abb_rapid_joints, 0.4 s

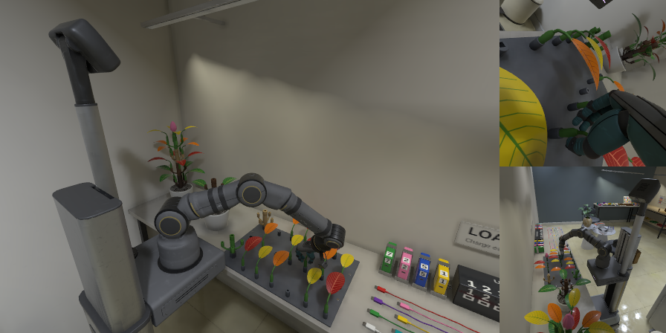R joints 50 63 -5 65 38 80 -166, 410 -301 59, 29 1 -96, -2 100 1, 17, tips 13 24 104, 20 52 106, 5 54 105. Torso joints 581. Base. Camera -299 -597 715, 74 59 -34, 62 -78 -2
MoveAbsJ [49.9,62.8,-5.0,65.4,38.1,80.2,-166.1], vmax, fine, tool0;
g_MoveTo 17.0;
Set_thumb [12.9,23.5,104.4];
Set_index [20.1,52.4,105.7];
Set_middle [5.1,53.8,105.5];
Set_torso [581.1];
Set_base [0.0,0.0,0.0];

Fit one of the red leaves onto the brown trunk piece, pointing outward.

MoveAbsJ [50.1,64.1,-4.8,64.7,38.1,79.6,-166.5], vmax, fine, tool0;
g_MoveTo 0.0;
Set_thumb [13.0,29.8,104.4];
Set_index [20.2,42.4,105.8];
Set_middle [5.1,45.8,105.5];
Set_base [0.0,0.1,0.0];
